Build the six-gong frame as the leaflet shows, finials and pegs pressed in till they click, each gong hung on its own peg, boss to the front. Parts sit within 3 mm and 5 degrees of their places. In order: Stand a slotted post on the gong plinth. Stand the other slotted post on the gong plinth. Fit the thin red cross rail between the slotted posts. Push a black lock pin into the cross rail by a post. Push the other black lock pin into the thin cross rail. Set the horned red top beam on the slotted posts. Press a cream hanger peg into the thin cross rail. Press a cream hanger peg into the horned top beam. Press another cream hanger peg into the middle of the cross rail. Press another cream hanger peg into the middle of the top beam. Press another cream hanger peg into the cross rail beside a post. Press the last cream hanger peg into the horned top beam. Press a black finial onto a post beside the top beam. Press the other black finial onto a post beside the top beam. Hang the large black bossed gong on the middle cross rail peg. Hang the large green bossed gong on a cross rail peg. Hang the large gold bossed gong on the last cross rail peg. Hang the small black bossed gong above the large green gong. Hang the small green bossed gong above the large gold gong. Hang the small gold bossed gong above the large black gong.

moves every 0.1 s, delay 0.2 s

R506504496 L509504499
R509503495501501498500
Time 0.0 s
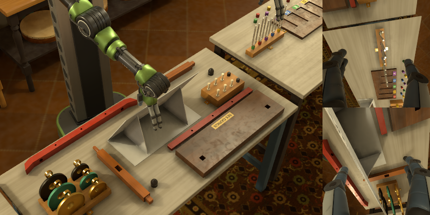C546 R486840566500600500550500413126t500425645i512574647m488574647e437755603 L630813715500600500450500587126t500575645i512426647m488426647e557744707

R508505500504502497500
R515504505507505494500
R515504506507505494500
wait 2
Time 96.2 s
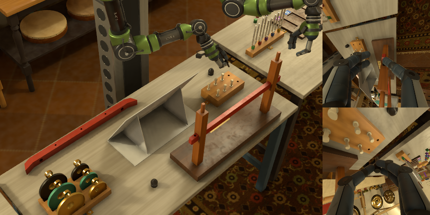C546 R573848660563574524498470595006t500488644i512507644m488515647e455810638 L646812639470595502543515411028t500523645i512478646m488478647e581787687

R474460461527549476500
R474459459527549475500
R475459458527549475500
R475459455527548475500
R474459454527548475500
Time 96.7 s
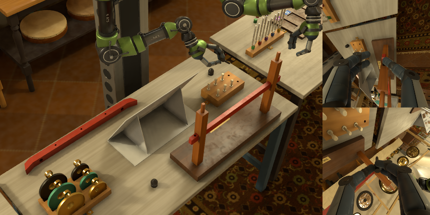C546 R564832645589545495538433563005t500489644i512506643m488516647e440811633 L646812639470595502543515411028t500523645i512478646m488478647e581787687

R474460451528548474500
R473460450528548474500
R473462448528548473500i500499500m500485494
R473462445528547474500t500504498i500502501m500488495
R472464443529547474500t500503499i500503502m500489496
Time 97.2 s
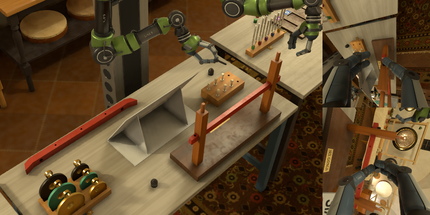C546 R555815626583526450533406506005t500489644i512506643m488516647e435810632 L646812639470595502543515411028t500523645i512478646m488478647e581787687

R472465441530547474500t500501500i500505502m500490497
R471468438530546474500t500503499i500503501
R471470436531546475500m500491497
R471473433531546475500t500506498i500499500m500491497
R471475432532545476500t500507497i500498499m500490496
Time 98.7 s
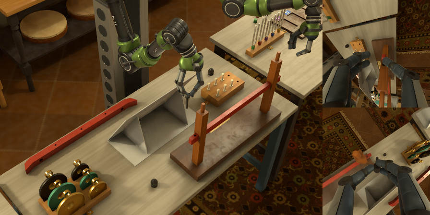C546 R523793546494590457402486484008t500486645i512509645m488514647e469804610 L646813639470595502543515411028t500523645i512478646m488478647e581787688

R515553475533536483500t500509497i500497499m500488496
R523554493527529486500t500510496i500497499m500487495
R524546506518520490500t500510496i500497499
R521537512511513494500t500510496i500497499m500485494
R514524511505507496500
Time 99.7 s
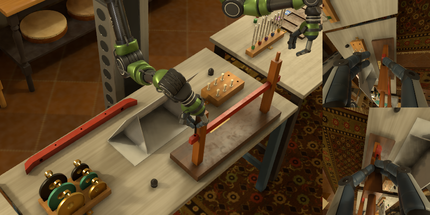C546 R531819534514598514411506546005t500487645i512505644m488515647e467802602 L646812639470595502543515411028t500523645i512478646m488478647e581787688

Rt500505498m500492497
Ri500501500
Rt500504498m500493497
R500503501500500502500i500501500
R501506501500500503500
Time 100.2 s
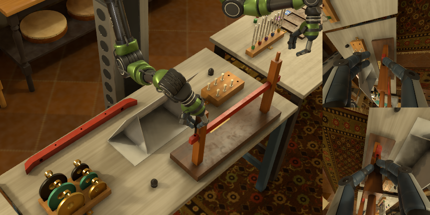C546 R531819534514598514412506546008t500486646i512509645m488514647e467802602 L646812639470595502543515411028t500523645i512478646m488478647e581787688

R501509501t500505499m500492497
R501511501i500499500
R500511501t500505498
R499510501
R499508500
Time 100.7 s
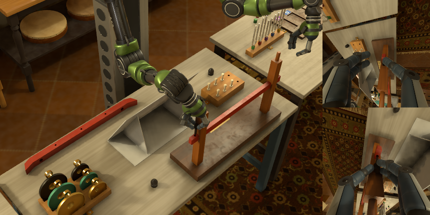C546 R532821535512598514411504546009t500486646i512510645m488514647e467802602 L646812639470595502543515411028t500523645i512478646m488478647e581787688

R499507500
hold
R499504501
R499502501
hold
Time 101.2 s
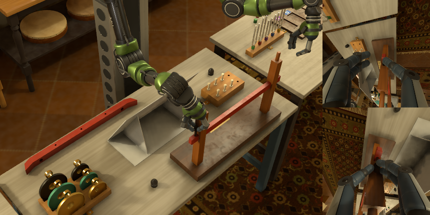C546 R532824534511598514411504546008t500486645i512509645m488514647e467803603 L646812639470595502543515411028t500523645i512478646m488478647e581787688

hold
R499505501
R499510501
R499516501
R499518500
R499518500
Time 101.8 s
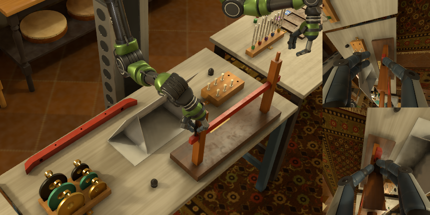C546 R532825535511598514411504546008t500486645i512509645m488514647e466803603 L646812639470595502543515411028t500523645i512478646m488478647e581787688

R499516500
R499513501
R499509501
hold
hold
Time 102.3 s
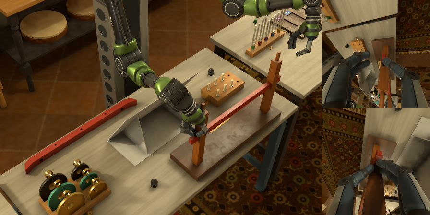C546 R532832535511598514411504546008t500486645i512509645m488514647e465804605 L646812639470595502543515411028t500523645i512478646m488478647e581787688

hold
hold
hold
R499502501
R499503501
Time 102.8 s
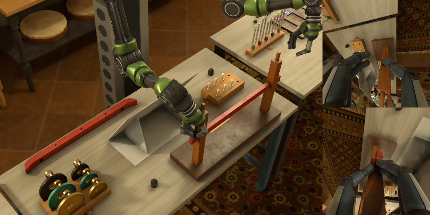C546 R532833535511598514411504546008t500486645i512509645m488514647e465804605 L646812639470595502543515411028t500523645i512478646m488478647e581787688

hold
Rt500506498m500490496
Rt500507498i500498499m500489496
Rt500508497m500488495
Rt500510496i500496498
Rt500511496m500486495
Rt500505499i500499500m500493498
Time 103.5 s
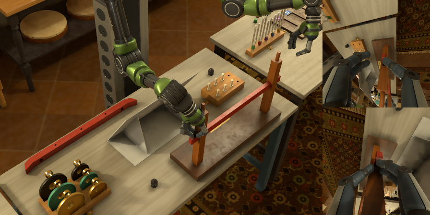C546 R532833535512598514411504546007t500487645i512508645m488514647e465804605 L646812639470595502543515411028t500523645i512478646m488478647e581787688

Rt500499500i500502501m500499500
Rt500498500i500504501m500501500
Rt500497500i500505501m500502500
Rt500496500i500506501m500504500
Rt500492500i500510501m500507499
Ri500510501
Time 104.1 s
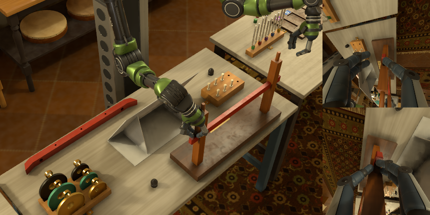C546 R532833535511598514411504546010t500485645i512509644m488516647e465804605 L646812639470595502543515411028t500523645i512478646m488478647e581787688

Ri500511501m500504499
Ri500510502m500501500
Ri500509502
R499497500i500508502 L493512507501500503500t500507500i500493500m500493500
R498491499 L484534518504500509500
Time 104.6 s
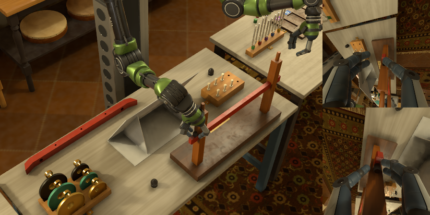C546 R532833535511598514411504546026t500477645i512519645m488522646e465804606 L646812639470595502543515411028t500523645i512478646m488478647e581787688

R496481497 L480542524505500511500
R495471496i500498500 L484534519i500497500
R488463492499501500500i500496499
R478459488497502500500i500495499
R466455482495504500500
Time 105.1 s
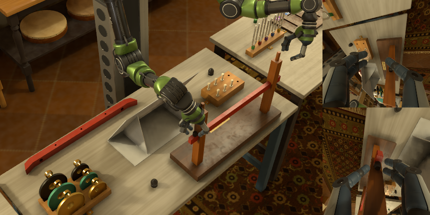C546 R531829534511598514411504546030t500477645i512527647m488522646e466803604 L641822645462592506541523412041t500530645i512472647m488472647e578790690

R457452478493506500500 L498501501
R452448475491508499500
R450447473489509498500
R449446473489509497500
R449447473488508497500
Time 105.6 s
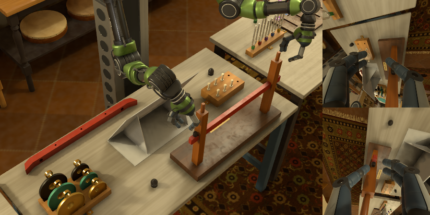C546 R519811527513599506414508551028t500477645i512522646m488522646e464802599 L640824645460592506541524412041t500530645i512472647m488471647e578791691

R453450474489507497500
R459457478492506498500
R470468485495504499500
R482481492
R492492497498501500500
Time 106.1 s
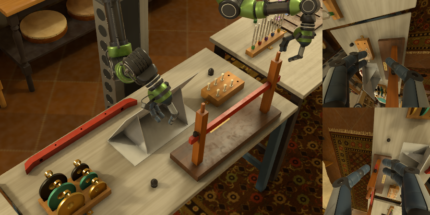C546 R501790516517598490421519558028t500477645i512522646m488522646e459799592 L640824645460592506541524412041t500530645i512472647m488471647e578791691

hold
hold
R499501501500500500500
hold
B499497502
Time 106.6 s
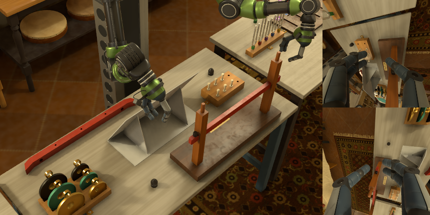C546 R497785513517598487422521559028t500477645i512522646m488522646e458798589 L640824645461592506541524412041t500530645i512472647m488471647e578791691

B495489506
B490477513
L496498500500500500500 B485465519
R493501498 B480454524
B477447528
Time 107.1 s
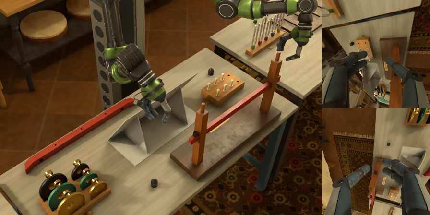C546 R496785512517598488420521557028t500477645i512522646m488522646e455798587 L636825648460591505543524413042t500530645i512472647m488471647e573791691

B475442532
B475440533
B475441532
L501502500 B477445530
B480452527
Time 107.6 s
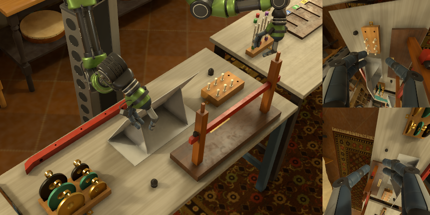C546 R484785503519598490415521548028t500477645i512522646m488522646e438798574 L609823653460592501552524418042t500530645i512471647m488471647e545791690

B483460522
B487471515
B492484508
hold
hold
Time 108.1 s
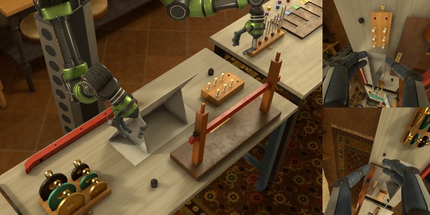C546 R474785494521598492412522541028t500477645i512522646m488522646e426798561 L587822654461592498559523423042t500530645i512471647m488471647e522790686

hold
hold
hold
hold
hold
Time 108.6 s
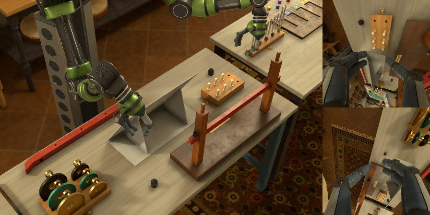C546 R480785496519598491411521541028t500477645i512522646m488522646e427797561 L591824656459591497559524423042t500530645i512471647m488471647e522789686

hold
hold
hold
hold
hold
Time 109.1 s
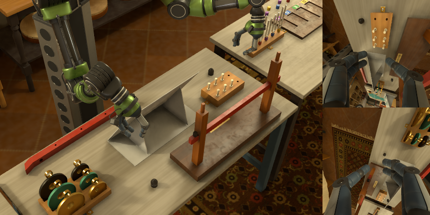C546 R478785495519598491411521541028t500477645i512522646m488522646e426797561 L590823655460592498559524423042t500530645i512471647m488471647e522789686

hold
L488505496498504500500
L475510492496509499500
L454516487493516498500
L438519483491522497500
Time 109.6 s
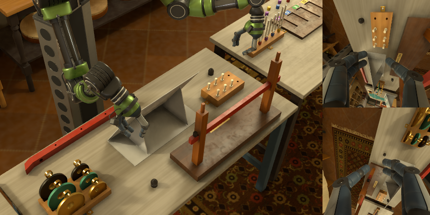C546 R477785495520598491411521541028t500477645i512522646m488522646e426797561 L588824655460592497558523421042t500530645i512471647m488471647e521790686

L426520481488526497500
L421520481486529496500
L420520481484531495500
L421521481483532494500
R503501501 L421521481483533493500
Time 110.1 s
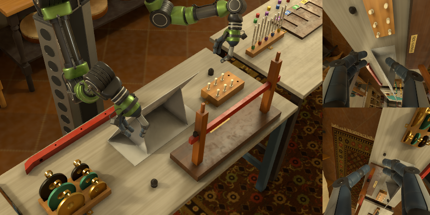C546 R477785495520598491411521541028t500477645i512522646m488522646e426797561 L562830648465593497531508405042t500530645i512471647m488471647e502802687

L421522480483534492500
L421522479483536491500
L421522478483537491500
L421523477484538490500
L422524476484538489500
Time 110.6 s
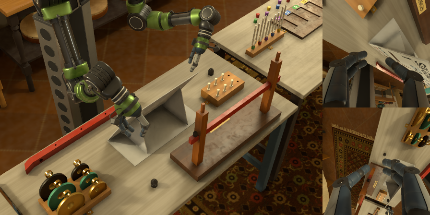C546 R478785495520598491411521541028t500477645i512522646m488522646e426797561 L534837640472596491490488401042t500530645i512471647m488471647e476810692

L423524475485539488500
L423525474486540488500
L424525473488540488500
L424526472489540488500
L425526471490540488500
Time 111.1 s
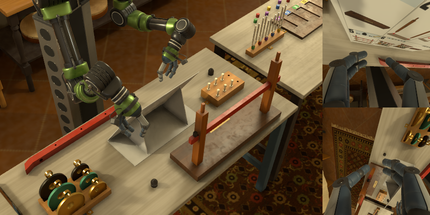C546 R478785495520598491411521541028t500477645i512522646m488522646e426797561 L503845630481597484440476424042t500530645i512471647m488471647e456810701

L425526471491540489500
L425526470492540490500
L425525469493539491500
L425525468494539492500
L425525468495538492500
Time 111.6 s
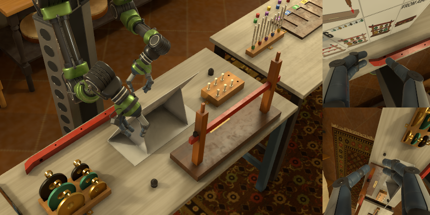C546 R478785495520598491411521541028t500477645i512522646m488522646e426797561 L471856617488597480405483474042t500530645i512471647m488471647e455810709

L425524466496538493500
L425524465497537494500
L425523464498537495500
L426523464499536496500
L430523465499535497500
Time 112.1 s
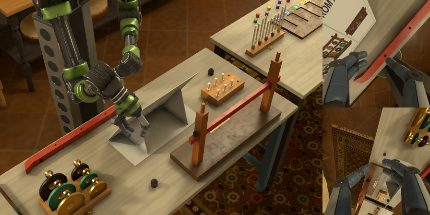C546 R478785495519598491411521541028t500477645i512522646m488522646e426797561 L441865604489598481403494525042t500530645i512471647m488471647e462811699

L436522467499533498500
L447521471499529498500
L459520477499525499500
L473519485499517499500
L486517492499510500500
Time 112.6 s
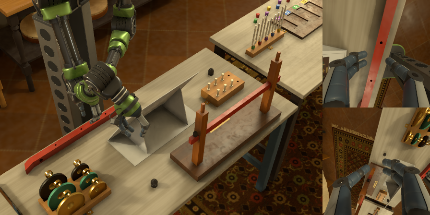C546 R478785495520598491411521541028t500477645i512522646m488522646e426797561 L416873591486598485424499564042t500530645i512471647m488471647e458808674

L494513496
hold
L500504499
hold
hold
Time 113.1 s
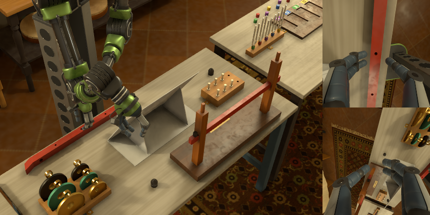C546 R478785495520598491411521541028t500477645i512522646m488522646e426797561 L410879588485598486432500573042t500530645i512471647m488471647e455805665

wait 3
L504502501
hold
L504502501
hold
hold
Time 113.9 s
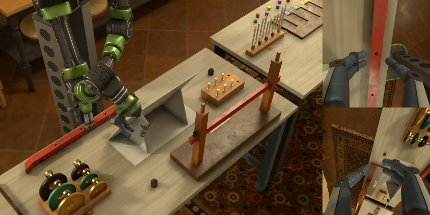C546 R478785495520598491411521541028t500477645i512522646m488522646e426797561 L411879588485598486432500573042t500530645i512471647m488471647e455805665

hold
L501505500
L500510499
L499517498
L497522497
L497525496
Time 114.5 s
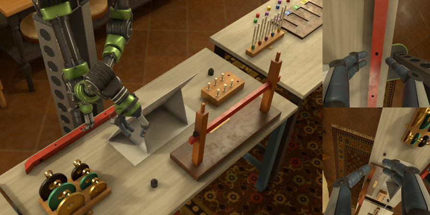C546 R478785495520598491411521541028t500477645i512522646m488522646e426797561 L411881588485598486432500573042t500530645i512471647m488471647e455805665

L497525496499501500500t500496500i500504500m500505500
L498519498t500488500i500512500m500512500
Lt500494500i500505500m500505500
Lt500493498i500506498m500506498
Lt500485494i500511496m500512496
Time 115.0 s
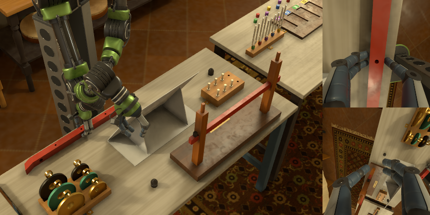C546 R478785495520598491411521541028t500477645i512522646m488522646e426797561 L409889586485598486432500573034t500526645i512475647m488475647e453803659

Lt500476489i500518493m500519492
L502500500t500476490i500519494m500519493
L502495500t500477490m500520493
L502488500i500519493m500519493
L501479500
L501471501
